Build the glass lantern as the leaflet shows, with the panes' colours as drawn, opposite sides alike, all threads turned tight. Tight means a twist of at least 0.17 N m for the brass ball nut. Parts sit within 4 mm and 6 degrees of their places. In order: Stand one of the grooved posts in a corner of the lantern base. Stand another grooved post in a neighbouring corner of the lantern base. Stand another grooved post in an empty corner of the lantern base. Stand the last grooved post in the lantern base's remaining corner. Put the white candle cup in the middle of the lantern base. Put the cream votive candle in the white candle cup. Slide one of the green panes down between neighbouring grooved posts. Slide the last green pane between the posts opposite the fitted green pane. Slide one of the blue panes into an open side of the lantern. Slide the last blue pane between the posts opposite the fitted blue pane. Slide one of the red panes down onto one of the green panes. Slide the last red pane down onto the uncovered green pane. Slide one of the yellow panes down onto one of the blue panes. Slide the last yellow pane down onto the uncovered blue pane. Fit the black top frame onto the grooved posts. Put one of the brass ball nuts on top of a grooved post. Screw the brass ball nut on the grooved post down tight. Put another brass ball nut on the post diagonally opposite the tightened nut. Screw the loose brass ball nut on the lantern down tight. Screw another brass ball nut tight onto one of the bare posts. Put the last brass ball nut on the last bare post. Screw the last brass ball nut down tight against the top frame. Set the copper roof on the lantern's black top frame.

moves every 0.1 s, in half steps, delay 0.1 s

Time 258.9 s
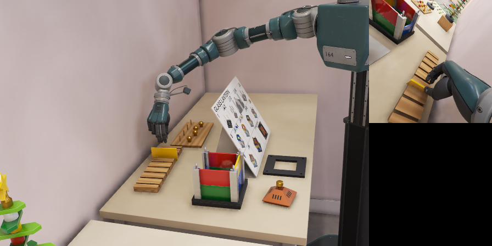C521 R464655610500600500475500403014t515532624i523561626m506561625r490540566l479539560e535574666

R505556496e497532467
R504538497
R503516499
R504504500
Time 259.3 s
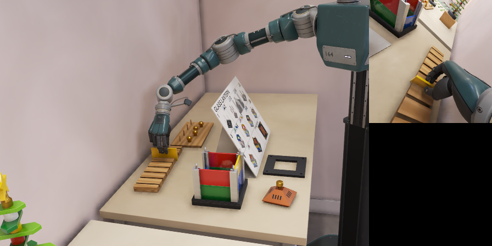C521 R464665609501600500475500403014t515532624i523561626m506561625r490540566l479539560e534579661

hold
hold
Rt500503500i500496500m500497500
Rt500506500i500494500m500495500
Ri500494500m500494500
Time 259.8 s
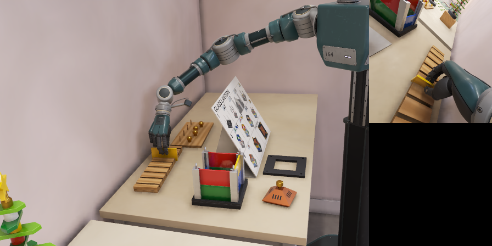C521 R464665609500600500475500403013t515533625i523560626m506561626r490540566l479539560e534579661

Rt500505500i500493500m500494500
Ri500495500m500494500
Rt500503499i500497499m500499499
Rt500509497i499497498m500498498r500500498l500500499
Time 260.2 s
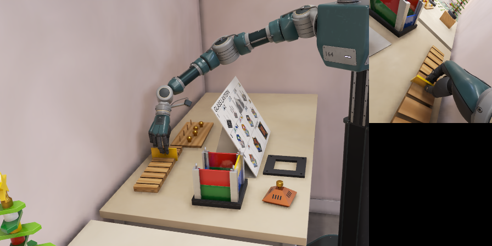C521 R464664609500600500475500403003t515536625i524554627m507554626r490540566l479539560e534579661

Rt501513495i499495497m499497497r500500497l501500497
Rr500500497
Ri498493498m499494498r500500497l501501497
Rt501511497r500500497
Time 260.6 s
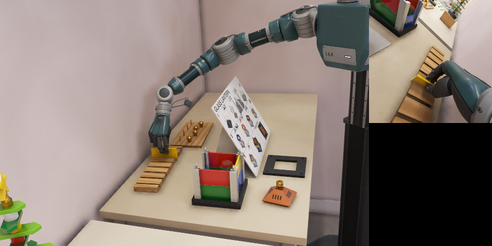C521 R464665609500600500475500403002t515538624i524554626m506555625r490540563l479539557e534579661

Rr500500497l500500498
Rr500500497l500500498
R504494500
R504480500r500501497l500501498
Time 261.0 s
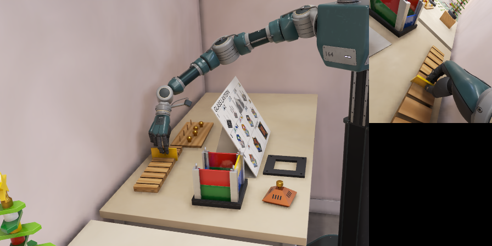C521 R464664609500600500475500403002t515537625i524554626m506554626r490540559l479540554e534579661

R503458499
R504430497499506502500
R505412491496514503500i499493497r499501499l500501498
R505406482495526502500e508444540
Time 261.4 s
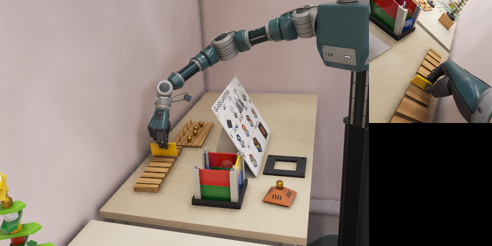C521 R464654609499600499472499404002t515538625i524554626m506554626r490541557l479541552e535572669

R502410470494538503500
R500420453495544506500m500495497r500501499
R502436440495544506500e492448498
R502456436494540503500e483452477
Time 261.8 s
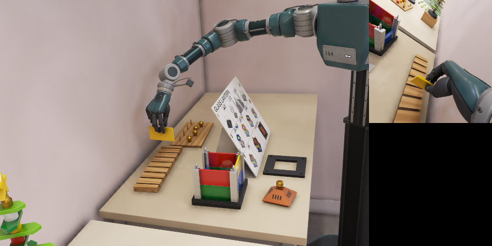C521 R463637601495600496447494415002t515537625i524553626m506554626r490542556l478541551e536559673

R501474437494536503500e481456467
R502482440495534504500e480468460
R506486440497534505500e482484461
R509492439497534505500e484502462
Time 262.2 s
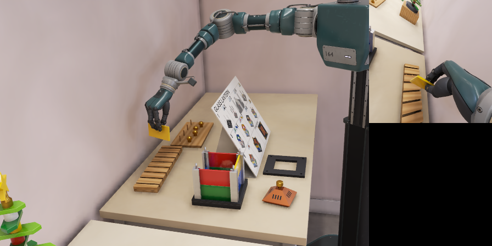C521 R462632590491599494429490430002t515537625i524553626m506555626r490542556l478541551e533552667

R510494438496534507500
R522496428498540508500
R537494416497548510500
R555492407498556512500e478522409
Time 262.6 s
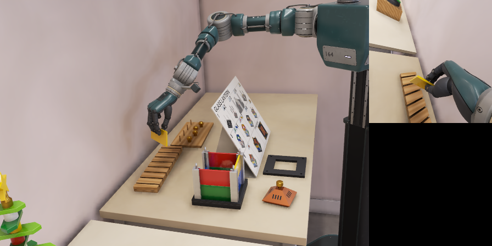C521 R464631576485599496414485451002t515537625i524553626m506555625r490542556l478541551e529555659

R571490406500562513500e479518381
R588492409502566514500e487520365
R600494412502568513500e500526349
R602496425506558510500e513530355
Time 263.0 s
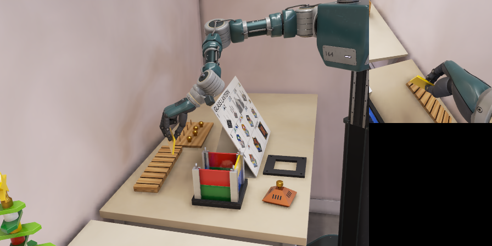C521 R480629554474596505403474498002t515537625i524553626m506555626r490542556l478541551e526561627

R594494436505544507500e520522380
R575498456504528505500
R553496471504514502500
R532498485t503512496r500501500
